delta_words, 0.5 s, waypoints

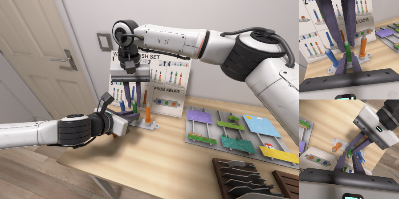R -65 301 355, -1 100 1, -100 0 -2, 27. L -67 358 349, 42 54 73, 86 0 -50, 18. Base. Head -12 38. Camera 1271, 0 62 79, 100 0 0

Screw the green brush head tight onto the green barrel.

R down 1 ccw 47 close 14 L down 1 tipaway 0 close 4 B500500500
